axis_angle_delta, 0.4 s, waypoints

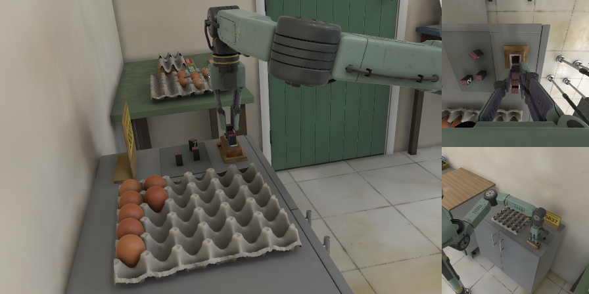R 696 -203 80, 4 1 -100, -97 -22 -4, 16. Base. Camera 632 744 435, 9 -91 -41, -99 -6 -9

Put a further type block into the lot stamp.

position: 0.0 0.0 -0.4; rotation: 0.54 -0.45 -0.71 0.7; gripper: 1.3
base: 0.0 0.0 0.0
